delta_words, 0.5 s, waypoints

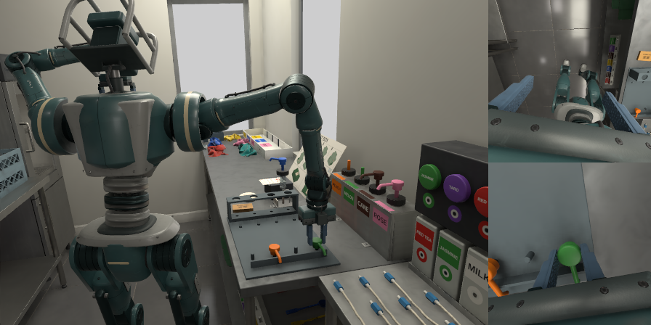R 213 552 935, 0 100 -1, 98 0 19, 34. L -494 108 1257, 0 100 0, 100 0 -8, 110. Base. Camera 595, -1 28 96, 100 5 0

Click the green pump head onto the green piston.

R right 77 up 165 away 63 cw 34 close 4 L right 0 B500500500
